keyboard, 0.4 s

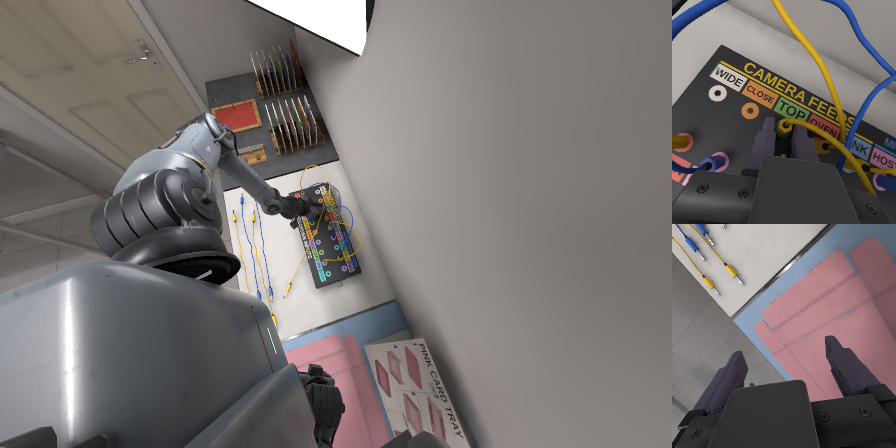R -85 766 -159, -27 96 5, 95 28 -17, 94. L -66 919 449, 50 78 38, 61 -1 -79, 23. Head 64 68. Camera 994, 0 93 37, 100 0 0

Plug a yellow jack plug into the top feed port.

L> a20 r34 s17
